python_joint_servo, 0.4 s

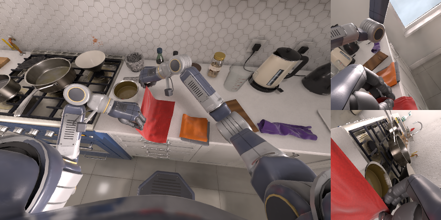R joints -2 54 -45 71 60 -65 -53, 542 142 577, 33 19 -93, -7 98 17, 0, tips 15 45 122, 23 53 124, 7 54 125, -10 43 56, -22 42 51. L joints 77 31 -68 117 89 -103 -52, 313 139 577, -5 -28 -96, -7 96 -28, 0, tips 18 -48 121, 24 -57 126, 6 -50 123, -10 -43 56, -22 -42 51. Torso joints 680. Base. Head 6 57. Camera 103 8 1050, 54 5 -84, 10 -100 0
right.servo_j([-0.028, 0.939, -0.778, 1.242, 1.039, -1.134, -0.932])
right.gripper.move(0.000)
right.move_thumb(0.015, 0.045, 0.122)
right.move_index(0.023, 0.053, 0.124)
right.move_middle(0.007, 0.054, 0.125)
right.move_ring(-0.010, 0.043, 0.056)
right.move_little(-0.022, 0.042, 0.051)
left.servo_j([1.348, 0.537, -1.195, 2.050, 1.556, -1.796, -0.909])
left.gripper.move(0.000)
left.move_thumb(0.018, -0.048, 0.121)
left.move_index(0.024, -0.057, 0.126)
left.move_middle(0.006, -0.050, 0.123)
left.move_ring(-0.010, -0.043, 0.056)
left.move_little(-0.022, -0.042, 0.051)
torso.move(0.680)
base.move(0.000, 0.000, 0.000)
head.move(0.098, 0.999)

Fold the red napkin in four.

right.servo_j([-0.005, 0.882, -0.753, 1.246, 1.051, -1.077, -0.930])
right.move_thumb(0.018, 0.060, 0.115)
right.move_index(0.022, 0.046, 0.122)
right.move_middle(0.005, 0.046, 0.120)
right.move_little(-0.021, 0.042, 0.051)
left.servo_j([1.386, 0.656, -1.314, 1.987, 1.583, -1.739, -0.997])
left.move_thumb(0.017, -0.059, 0.116)
left.move_index(0.021, -0.045, 0.121)
left.move_middle(0.005, -0.045, 0.121)
left.move_ring(-0.010, -0.044, 0.056)
left.move_little(-0.021, -0.041, 0.052)
